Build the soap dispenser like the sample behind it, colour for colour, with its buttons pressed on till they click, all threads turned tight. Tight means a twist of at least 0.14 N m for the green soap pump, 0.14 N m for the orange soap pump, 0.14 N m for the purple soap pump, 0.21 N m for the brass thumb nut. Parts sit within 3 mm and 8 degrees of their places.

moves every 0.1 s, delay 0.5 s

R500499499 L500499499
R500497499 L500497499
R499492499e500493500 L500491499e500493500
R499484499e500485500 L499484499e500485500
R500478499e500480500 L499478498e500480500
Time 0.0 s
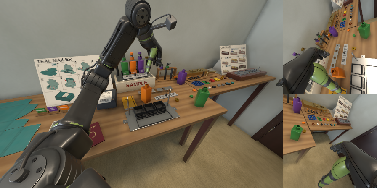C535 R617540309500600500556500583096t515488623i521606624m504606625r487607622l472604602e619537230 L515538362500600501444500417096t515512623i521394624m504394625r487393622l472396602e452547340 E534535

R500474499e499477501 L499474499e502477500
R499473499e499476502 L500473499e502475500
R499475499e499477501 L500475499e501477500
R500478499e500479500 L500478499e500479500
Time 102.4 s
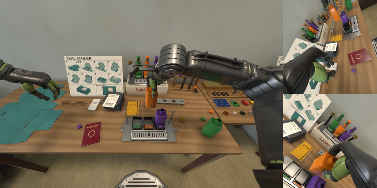C544 R513575333500600501490499599043t515515624i524574625m506574625r490543556l478542550e592542302 L401573323500600501411501453014t515468624i523439626m507439625r490460566l479461559e367552246 E500543

R501529498
R500516498
R500506498
R501500499
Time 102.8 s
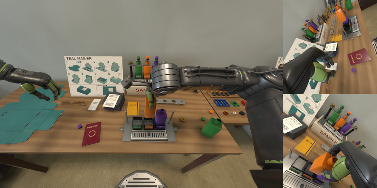C544 R511585325499600500501500600043t515515624i524574625m506574625r490543556l478542550e588543304 L401573323500600501412501453014t515468624i523439626m507439625r490460566l479461559e367552246 E500543

hold
hold
Rt502538489m500481493
hold
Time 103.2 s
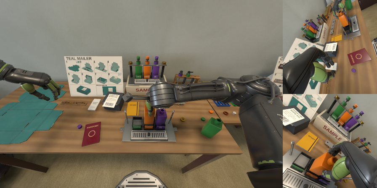C544 R511596324500600500501500600043t515515624i524574625m506574625r490543556l478542550e588551305 L401573323500600501412501453014t515468624i523439626m507439625r490460566l479461559e367552246 E500543

R501501500501499500500
R501504501
R501506500
R501505500
R501505499
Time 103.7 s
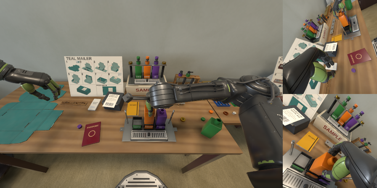C544 R511596324500600500501500600043t514515624i524574625m506574625r490543556l478542550e588551305 L401573323500600501412501453014t515468624i523439626m507439625r490460566l479461559e367552246 E500543

R501506499501500499500
R501508499
R501511499500499500500
R501512499e501503500
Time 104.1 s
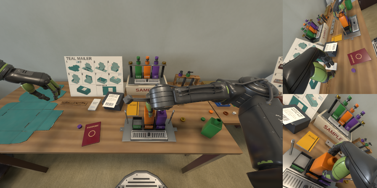C544 R511599324500600501500499600043t514515624i524573625m507574625r490543556l478542550e588552305 L401573323500600501412501453014t515468624i523439626m507439625r490460566l479461559e367552246 E500543

R502510499e500502500
R501505499t504538489
hold
hold
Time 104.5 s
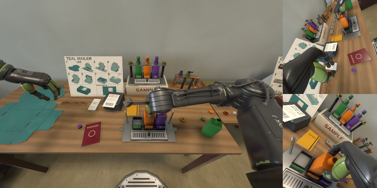C544 R511602324501600502500498600043t514515624i524573625m507574625r490543556l478542550e588554305 L401573323500600501412501453014t515468624i523439626m507439625r490460566l479461559e367552246 E500543

hold
Rt503530493i498485496m499485495
Rt501510499i499495499m500495499
Rt500499500i500501500m500501500
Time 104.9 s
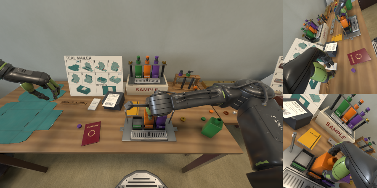C544 R511605324501600501499499600043t514515624i524573625m507574625r490543556l478542550e588555305 L401572323500600501411501453014t515468624i523439626m507439625r490460566l479461559e367552246 E500543

Rt500497500i500503500m500503500
Rt500496500i500505500m500505500
Rt500491500i500512500m500512500r500498504l500498504
Rt501495500i500509500m500509500r500499503l500499503
Rt501499500i500505500m500505500r500498506l501498505
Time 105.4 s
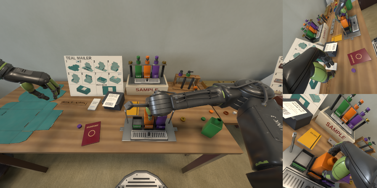C544 R511605324501600501500499600044t514514625i524574625m507574625r490543556l478542550e588555305 L401572323500600501412501453014t515468624i523439626m507439625r490460566l479461559e367552246 E500543

Rr500499504
Rt500502500r500500504l500500502
Rr500500502l500500502
Rr500500502
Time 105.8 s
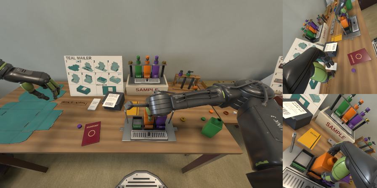C544 R511605324501600501500499600057t514509625i524581626m507581626r490543557l478541551e588555305 L401572323500600501412501453014t515468624i523439626m507439625r490460566l479461559e367552246 E500543

Rr500500502l500500502
R501498499t500496500i500504500m500504500r500500502
R501490499r500499501l501500501
R501482499r500499501l501500501
R501474499
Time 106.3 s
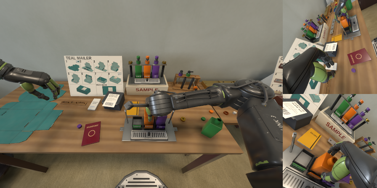C544 R511605324501600501499499600063t515508625i524586626m507586626r490541564l478540557e588555305 L401572323500600501412501453014t515468624i523439626m507439625r490460566l479461559e367552246 E500543

R502470499
R508474498500498500500
R517480496500495500500
R534485493500490500500
R549489491500485500500e561499459
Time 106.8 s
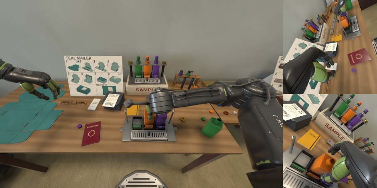C544 R511603324500600501500499600069t515505625i524589626m507589626r490541566l479540559e588553305 L401572323500600501412501453014t515468624i523439626m507439625r490460566l479461559e367552246 E500543

R557493490499482500500e567503444
R559495489499481500500e562508433
R559498489500481500500e554509424
R559498490500481500500
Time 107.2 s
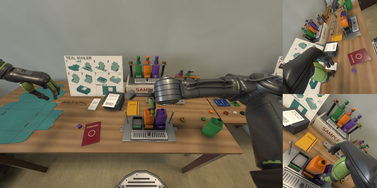C544 R515591324501600501496499600070t515504625i524590626m507590625r490540566l479540559e593548303 L401572323500600501412501453014t515468624i523439626m507439625r490460566l479461559e368552246 E500543

R560499490500481500500
R560501490500481500500
R560502490500481500500
R559504490499481499500
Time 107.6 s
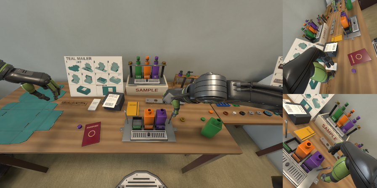C544 R537588320500600501471499596070t515504625i524590626m507590625r490540566l479540559e619550279 L401573323500600501412501453014t515468624i523439626m507439625r490460566l479461559e367552246 E500543

R556506490500482499500
R550509491500483499500
R536511494500488499500
R520512497500493499500
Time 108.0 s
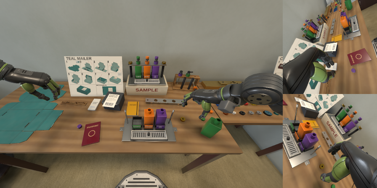C543 R563588316500600501445499584070t515504625i524590626m507590625r490540566l479540559e633553246 L400573323500600501412501453014t515468624i523439626m507439625r490460566l479461559e367552247 E500543

R508507499
R502502500500499500500
hold
hold
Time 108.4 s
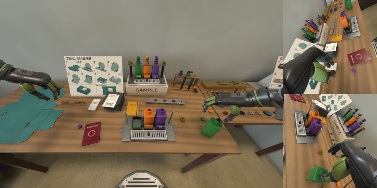C543 R587591311500600501425499566070t515504625i524590626m507590625r490540566l479540559e634553228 L400573323500600501412501453014t515468624i523439626m507439625r490460566l479461559e367552247 E500543

hold
hold
hold
R499500500
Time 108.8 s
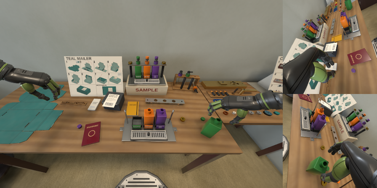C543 R593594310500600501421500562070t515504625i524590626m507590625r490540566l479540559e634553226 L400573323500600501412501453014t515468624i523439626m507439625r490460566l479461559e367552247 E500543

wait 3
R501507500t500504500i500496500m500495500
R502515499
R502521499t500504500i500496500m500495500
R501524499t500504500i500496500m500495500
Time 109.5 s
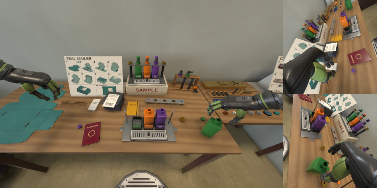C543 R593594310500600501421500562070t515504625i524590626m507590625r490540566l479540559e634553227 L400573323500600501412501453014t515468624i523439626m507439625r490460566l479461559e367552247 E500543

R500522500t500504500i500496500m500495500
R500517500t500504500i500495500m500495500
R500509500t500504500i500495500m500495500
Rt500504500i500495500m500494500
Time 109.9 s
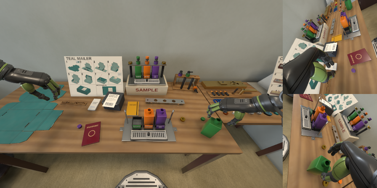C543 R593599310500600501421500562063t515507625i524586626m507585626r490540566l479540559e634553226 L400573323500600501412501453014t515468624i523439626m507439625r490460566l479461559e367552247 E500543

Rt500504500i500495500m500494500
Rt500499500i500494500m500499500
Ri500494500
Rt500507499i500497499m499495498
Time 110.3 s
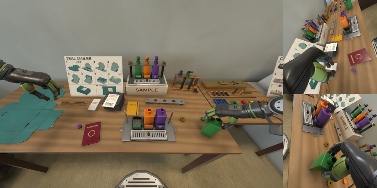C543 R593608310500600501421500561053t515512625i524581626m507579626r490540566l479540559e634553226 L400573323500600501412501453014t515468624i523439626m507439625r490460566l479461559e367552247 E500543

Rt502524496i499492498m499489497r500500497l500500498
Rt503536491i498486497m499484495
Rt503538489i498483496m500482494r500500497l501500497
Rt503538489i498481496m500480494r500500497
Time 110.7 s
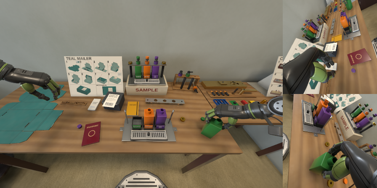C543 R593608310500600501421500561048t515512625i524575626m507576626r490540566l479540559e634553226 L400573323500600501412501453014t515468624i523439626m507439625r490460566l479461559e367552247 E500543

R500498500i498480495r500500497l501501498
R500489500m499480493r500500497l500500498
R500476500i498481495r500500497l500500498
R499461500499501500500
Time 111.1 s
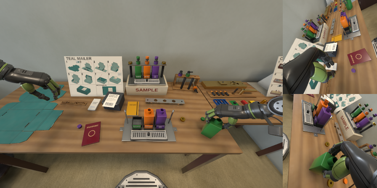C543 R593608310500600501421500561044t515515624i524575625m506574625r490540564l479540557e634553226 L400573323500600501412501453014t515468624i523439626m507439625r490460566l479461559e367552247 E500543

R497449500r500501497l500501498
R495441501500501500500
R492439501500502500500
R486442502499504500500r499501499l500501499
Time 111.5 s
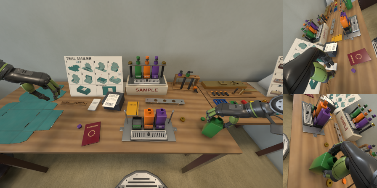C543 R593605310500600501421500562044t515515624i524574625m507574625r490540560l479540554e634553226 L400573323500600501412501453014t515468624i523439626m507439625r490460566l479461559e367552247 E500543

R479450503499506500500
R470467504500508500500
R461484505500510500500r500502499l500500499e496495525
R451494506500513500500e495491531
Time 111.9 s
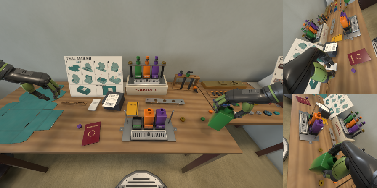C543 R592585310500600501422500563044t515515624i524574625m506574625r490541557l479541552e634553228 L400573323500600501412501453014t515468624i523439626m507439625r490460566l479461559e367552247 E500543

R442498508500516500500e491488542
R437500508500517501500e485485551
R437500508500517501500
R437499508500517501500
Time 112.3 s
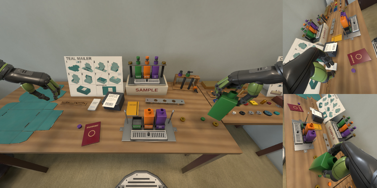C544 R581564312500600500429500571044t515515624i524574625m506574625r490542557l478542551e634552240 L400573323500600501412501453014t515468624i523439626m507439625r490460566l479461559e367552246 E500543

R437499508500517501500
R437498507500517500500e449471559
R438498507500517500500e440469552
R438498507501517501500e433473545
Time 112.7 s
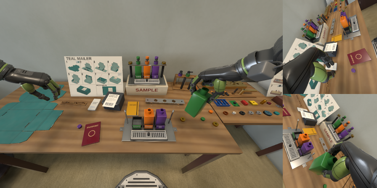C544 R555564316500600500447500585044t515515624i524574625m506574625r490543556l478542551e630547258 L400573323500600501412500453014t515468624i523439626m507439625r490460566l479461559e367552246 E500543

R440500506501516501500e431477536
R449505505501514500500e439484526
R460513503500511500500e451493518
R472531502500508501500
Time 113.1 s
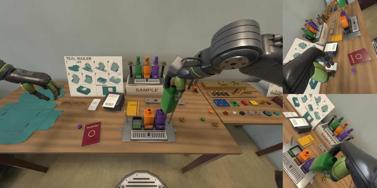C544 R527563319501600500470501595044t515515624i524574625m506574625r490543556l478542551e612536285 L400573323500600501412500453014t515468624i523439626m507439625r490460566l479461559e367552246 E500543

R481547501500506501500
R489554501
R494553500501501501500
R498541498e492520506
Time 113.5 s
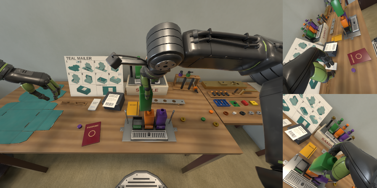C544 R503565323501600500493500600044t515515624i524574625m506574625r490543556l478542551e584526301 L401573323500600501412501453014t515468624i523439626m507439625r490460566l479461559e368552246 E500543

R500527498
R501513498500500500500
hold
hold
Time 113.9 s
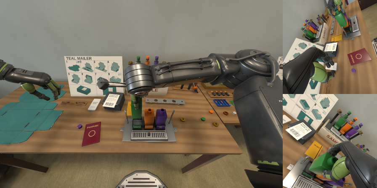C544 R495583324500600500500500600044t515515624i524574625m506574625r490543556l478542551e572533307 L401573323500600501412501453014t515468624i523439626m507439625r490460566l479461559e368552246 E500543

hold
hold
hold
R502498499
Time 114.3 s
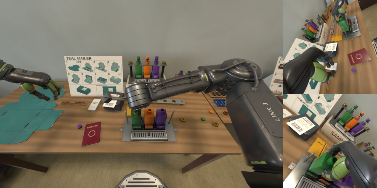C544 R494596324500600501500499600044t515515624i524574625m506574625r490543556l478542551e570540309 L401573323500600501412501453014t515468624i523439626m507439625r490460566l479461559e367552246 E500543

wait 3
R502501500500500499500
R502504501500500498500
R501506501
R501505501
R501505500
